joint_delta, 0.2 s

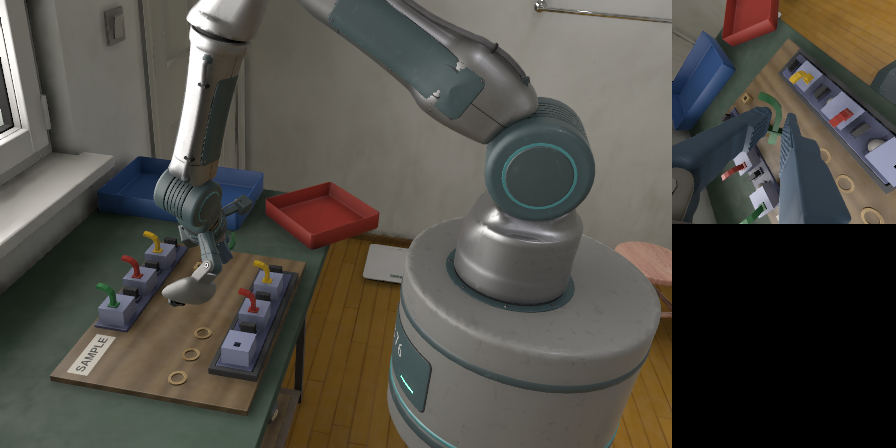R joints 25 52 114 -78 38 42, 410 -347 158, -20 -57 -79, -17 82 -55, 17. Torso joints 349. Base. Camera 436 630 777, -21 -85 -49, -98 20 7

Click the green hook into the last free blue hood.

R439530506489594473492
